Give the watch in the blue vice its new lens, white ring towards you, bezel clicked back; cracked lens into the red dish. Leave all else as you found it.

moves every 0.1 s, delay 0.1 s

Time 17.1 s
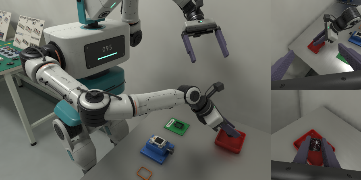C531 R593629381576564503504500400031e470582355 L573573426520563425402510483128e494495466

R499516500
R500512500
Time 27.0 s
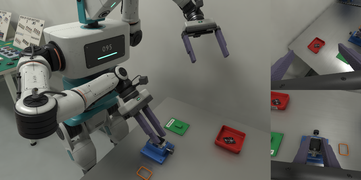C531 R521626368557570458441500419031e442571333 L573573426520563425402510483128e495495466

hold
hold
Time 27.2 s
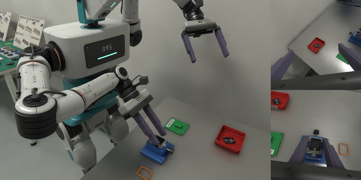C531 R521626368557571458441500419044e442571333 L573573426520563425402510483128e495495466

hold
R500499500500500500540
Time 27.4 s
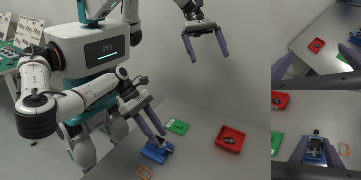C531 R521626368557571458441500419044e442571333 L573573426520563425402510483128e495495466

R500492499500500500540
R498486495500500500521
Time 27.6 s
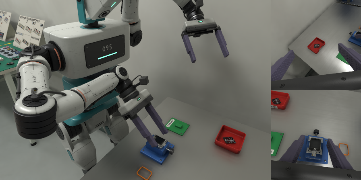C531 R521626368557571458441500419076e442571333 L573573426520563425402510483128e495495466

R490488481
R481493467500500501500
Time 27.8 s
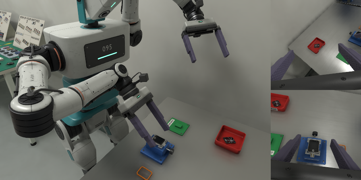C531 R520622366557571459441500419086e441569333 L573573426520563425402510483128e495495466

R477499459e447495486
R478506458501500500500
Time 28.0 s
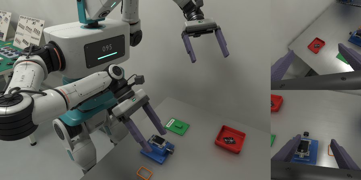C531 R515621358556571458441500419086e432568330 L573573426520563425402510483128e495495467

R481516465
R486523474
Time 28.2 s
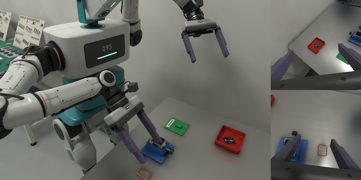C531 R510623349556572459441500419086e419568327 L573573426520563425402510483128e495495466

R492521486500500501500
R497516495
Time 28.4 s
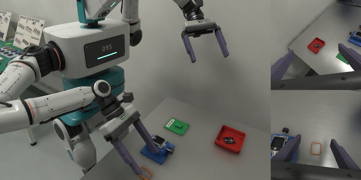C531 R508628344556572459441500419086e411571327 L573573426520563425402510483128e495495466

R500509499
hold
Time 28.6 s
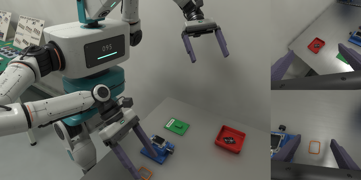C531 R507631344556572459441500419086e410572327 L573573426520563425402510483128e495495466

hold
hold
R500504500500500500462
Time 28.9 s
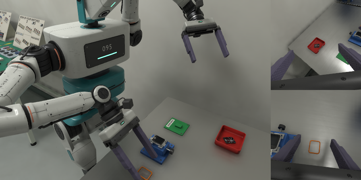C531 R507632344556572459441500419086e410573327 L573573426520563425402510483128e495495466

R500509500
R500511500
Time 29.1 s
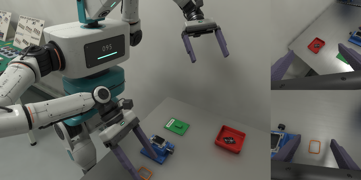C531 R507633344556572459441500419086e410573327 L573573426520563425402510483128e495495466

R500511500
R500509500
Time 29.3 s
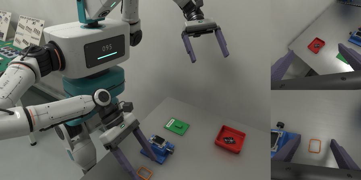C531 R507635344556572459441500419075e410574327 L573573426520563425402510483128e495495466

R500508500
R500506500e500499499
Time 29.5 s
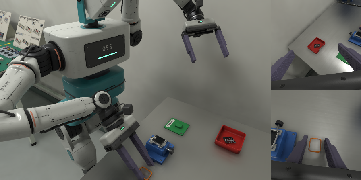C531 R507637344556572459441500419048e410576327 L573573426520563425402510483128e495495466

R500504500
hold
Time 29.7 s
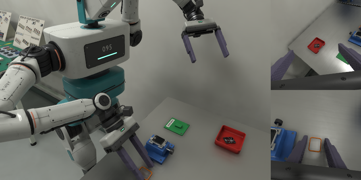C531 R507638344556572459441500419048e410576327 L573573426520563425402510483128e495495466

hold
R500500500500500500491
hold
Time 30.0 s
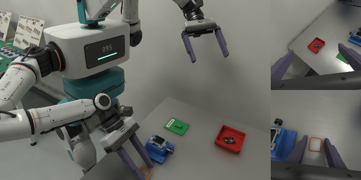C531 R507639344556572459441500419048e411576327 L573573426520563425402510483128e494496466

hold
hold
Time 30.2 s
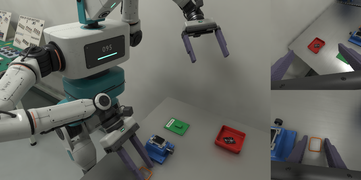C531 R507639344556572459441500419044e411576327 L573573426520563425402510483128e494496466

R500500500500500500461
hold
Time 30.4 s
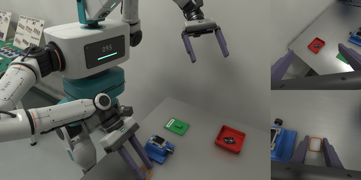C531 R507639344556572459441500419039e411576327 L573573426520563425402510483128e494496466

hold
hold
R500494500
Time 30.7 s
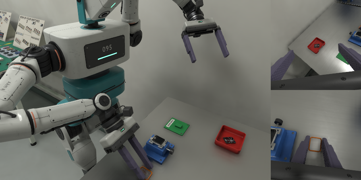C531 R507639344556572459441500419035e411576327 L573573426520563425402510483128e494496466

R500487500
R501476501
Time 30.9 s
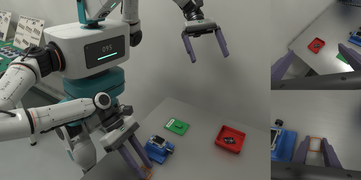C531 R507637344556572459441500419035e411575327 L573573426520563425402510483128e494496466

R502467504
R505461509
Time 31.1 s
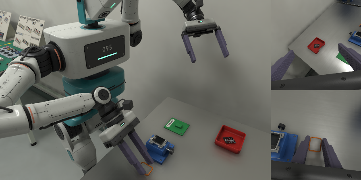C531 R508633344556572459441500419035e410573327 L573573426520563425402510483128e494496466

R509461516e520477501
R515471527
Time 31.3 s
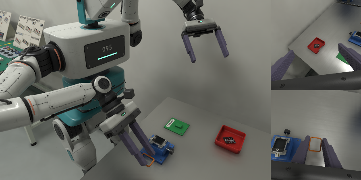C531 R509622347556572459441500419035e412569327 L573573426520563425402510483128e494495466

R519484535
R520496536500501500500
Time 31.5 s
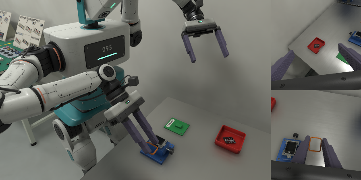C531 R512617353556572459441500419035e419565327 L573573426520563425402510483128e494496466

R518504534
R514509527e535503511
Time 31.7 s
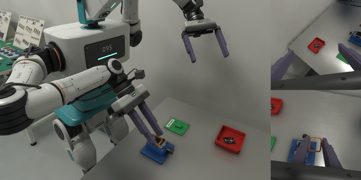C531 R517616361555572459440500420035e430564329 L573573426520563425402510483128e494496466

R510511519e524503509 Le501500500
R506511510
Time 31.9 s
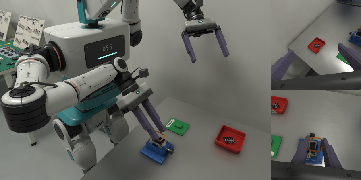C531 R520618366555572459440500420035e439565332 L573573426520563425402510483128e494495466

R502509503
R500504500
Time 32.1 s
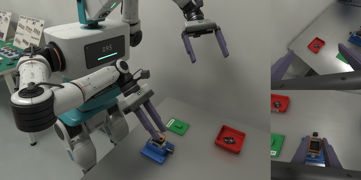C531 R520621368555572459440500420035e442566333 L573574426520563425402510483128e494496466

hold
R500501500
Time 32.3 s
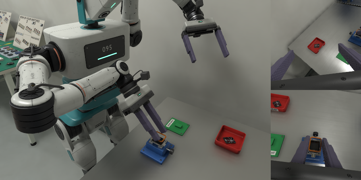C531 R521621368556572459440500420035e442567333 L573573426520563425402510483128e494496466

hold
R500501500
R500504501
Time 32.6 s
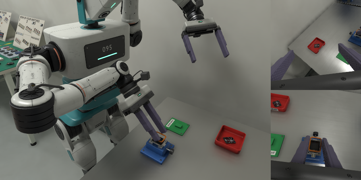C531 R521622368556572459440500420035e442567333 L573573426520563425402510483128e494496466

R500507501
R500508501
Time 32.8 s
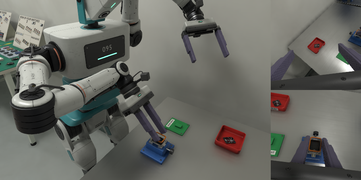C531 R521622368556572459440500420035e442567333 L573573426520563425402510483128e494496466

R500506500
R500505500
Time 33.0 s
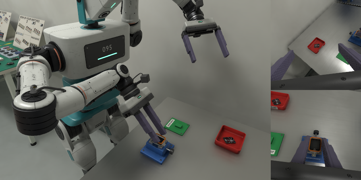C531 R521625368556572459440500420035e442568333 L573573426520563425402510483128e494496466

R500505500
R500505500
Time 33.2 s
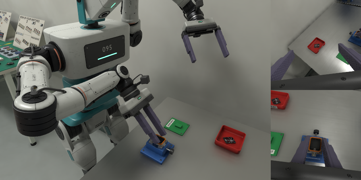C531 R521625368556572459440500420035e442569333 L573573426520563425402510483128e494496466

R500508500
R500510500
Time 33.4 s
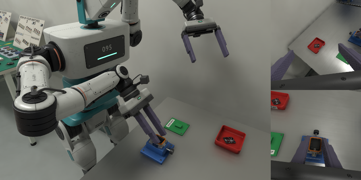C531 R521625368556571458440500420035e442569333 L573573426520563425402511483128e494496466

R500511500
R500512500
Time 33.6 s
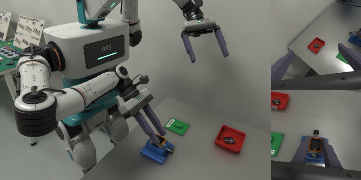C531 R521625368557571458440500420035e442570333 L573573426520563425402511483128e494496466

R500512500
hold
hold
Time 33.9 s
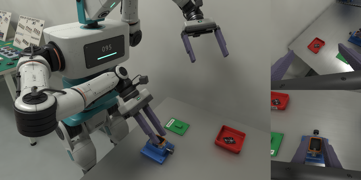C531 R521625368557571458440500420035e442570333 L573573426520563425402511483128e494496466

R500507500
R500502500502499503513
hold
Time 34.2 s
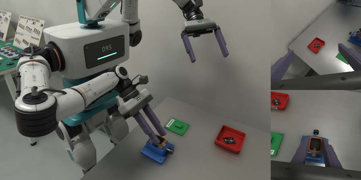C531 R521626368557571458440500420035e442570333 L573573426520563425402510483128e494496466

R500501500
R500501500500500500500
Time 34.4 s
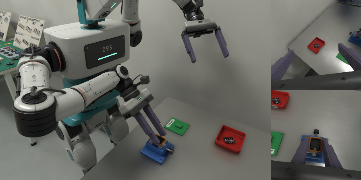C531 R521626368556572459441500419035e442569333 L573573426520563425402510483128e494496466

R500499500500500500538
R500493501
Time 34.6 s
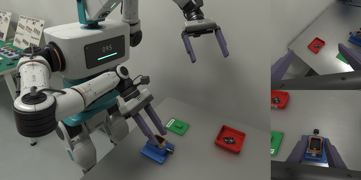C531 R521626368556572459441500419048e442570333 L573573426520563425402510483128e494496466

R500484501
R496472503e499481500
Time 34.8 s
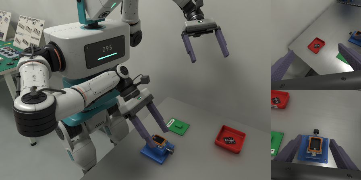C531 R521625368556573459441500419086e442569333 L573573426520563425402510483128e494496466

R491463506e499476501
R486464511e500478502
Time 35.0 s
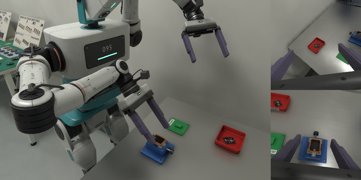C531 R520621369555573459441500419086e442565333 L573573426520563425402510483128e494495466

R483471512e501482503
R486479510
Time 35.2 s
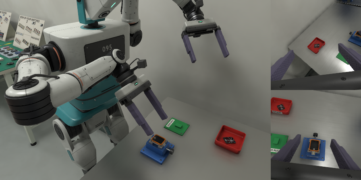C531 R518612370556572459441500419086e442560334 L573573426520563425402510483128e494496466

R491488506
R496495503
